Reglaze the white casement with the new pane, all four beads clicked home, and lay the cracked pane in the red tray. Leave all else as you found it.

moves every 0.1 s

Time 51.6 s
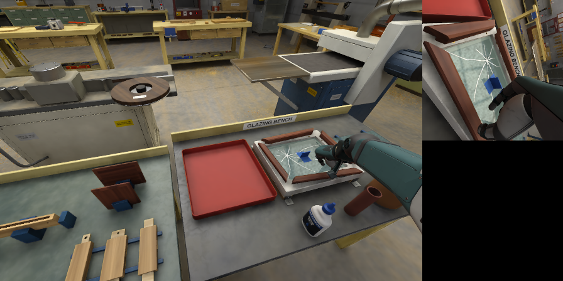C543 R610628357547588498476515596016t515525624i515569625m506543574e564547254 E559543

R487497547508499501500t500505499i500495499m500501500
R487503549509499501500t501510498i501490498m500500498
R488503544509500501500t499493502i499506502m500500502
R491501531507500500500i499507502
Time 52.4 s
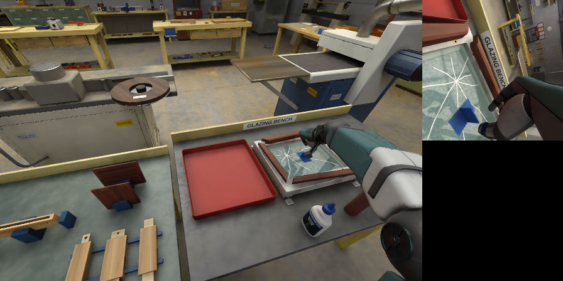C543 R604628382546588511475501597015t515526624i515568625m506544575e565556267 E559543

hold
R500505500t500505500i500495500
R500511499
R500516499t500505500i500495500
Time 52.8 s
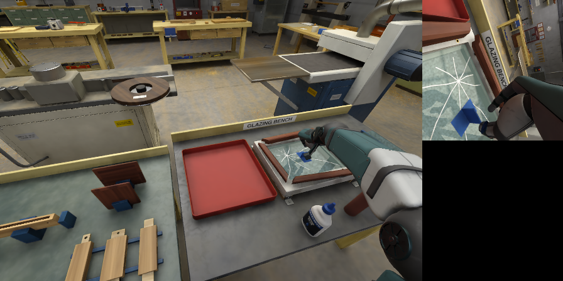C543 R604630381546588511475500597010t515529624i515564626m506544575e565557268 E559543

R500518500501500500500t501508498i501492498m500500499
R500517500t500501500i500499500
R500514499t500506498i501492498m500500498
R500507499t500497501i500502501m500500501
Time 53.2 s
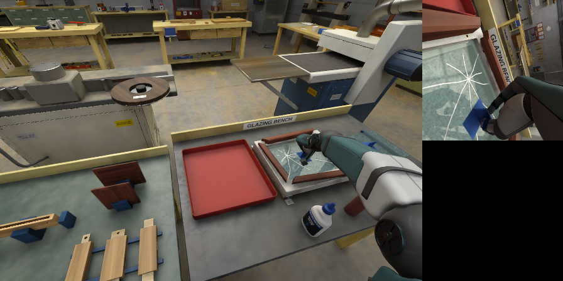C543 R604637381546588512475500597002t515534623i516559625m506544573e565558269 E559543

Rt500498501m500500501
R500500500
Rt500504500i500496500
Rt500505500
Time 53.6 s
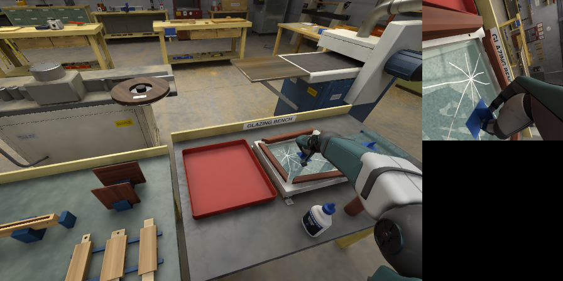C543 R604638381546588512475500597004t515533624i516560626m506544574e565558269 E559543

Rt500505500i501494500
Rt500504500i501495500
Rt500504500i501495500
Rt500502499i500496499
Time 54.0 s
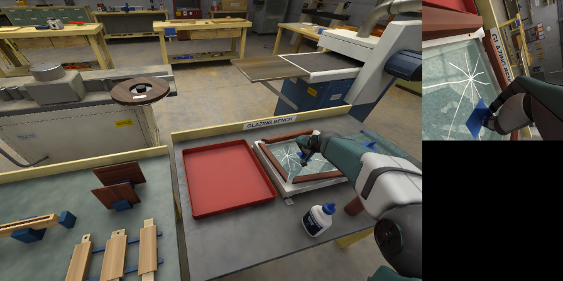C543 R604638381546588512475500597000t515538625i517554626m506544574e565558269 E559543

Rt502515494i503484493m500500498
Rt503528486i505473484m500500497
R500499500t504534481i506468479m500500497
R500493500t504533482m500500497
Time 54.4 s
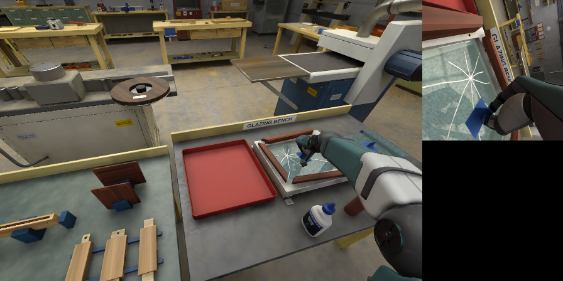C543 R604638381546588512475500597000t516540623i518551625m506544572e565558269 E559543

R500485500i506468480m500500497
R500474500m500500497
R499466499m500500497
R499470499
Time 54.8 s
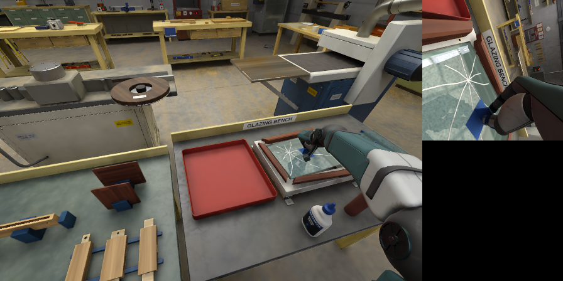C543 R604629381546588512475500597000t515540623i517551625m506544568e564556267 E559543

R500478499m500500497
R500489500
Rm500500497
hold
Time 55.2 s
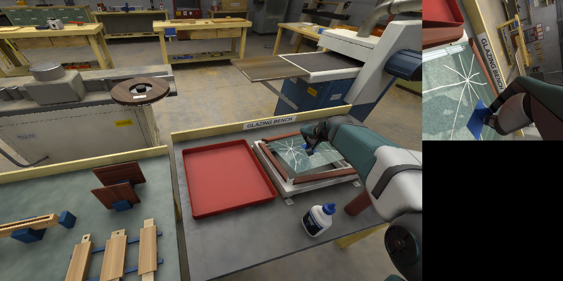C543 R603624381546588512475500597000t515541623i517551625m506544565e564555266 E559543

hold
Rm500501499
hold
R501498499
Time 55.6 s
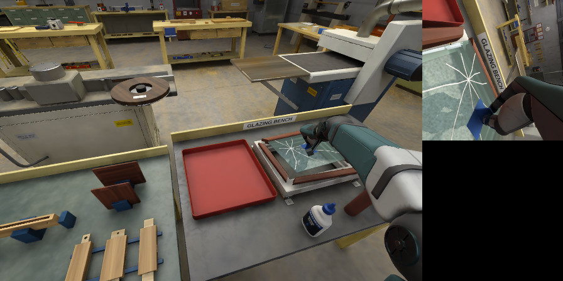C543 R603624381546588512475500597000t515541623i517551625m506545563e564555266 E559543

hold
hold
hold
R494495498500500501500
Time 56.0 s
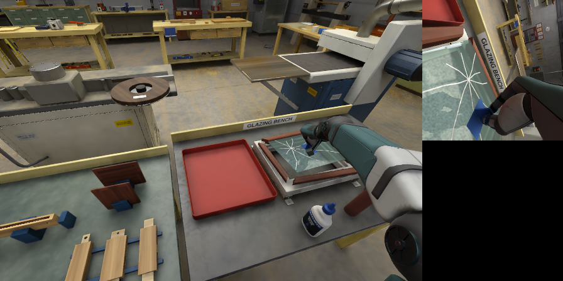C543 R604624381546588512475500597000t515541623i517551625m506545563e564555266 E559543

R486492496501501502500
R474487494501501504500
R464483492501501506500
R458480491500502508500
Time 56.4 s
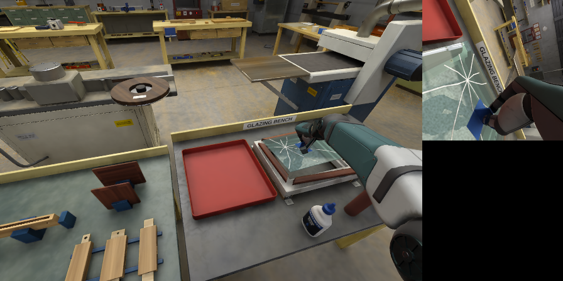C543 R594620379541590513476497597000t515541623i517551625m506545563e560551262 E559543

R454480490500502509500
R451483490500501509500
R449486490500501509500
R447489490500501509500
